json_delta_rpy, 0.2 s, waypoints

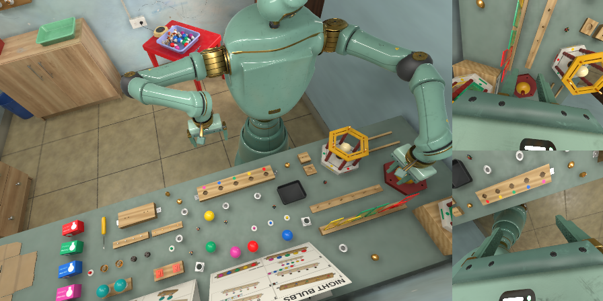R 337 -319 310, -1 0 -100, 0 -100 0, 110. L 612 284 246, 0 0 -100, -98 -18 0, 38. Base. Camera 836 -270 1042, -51 0 -86, 19 97 -11

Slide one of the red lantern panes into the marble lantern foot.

{"right": {"position": {"x": 0.4, "y": -0.5, "z": -0.4}}, "left": {"position": {"x": 0.6, "y": -0.5, "z": -0.6}, "rotation": {"roll": 0.1, "pitch": -0.1, "yaw": 0.0}}, "base": {"forward": 0.7, "left": 2.9, "turn_left": -0.1}}
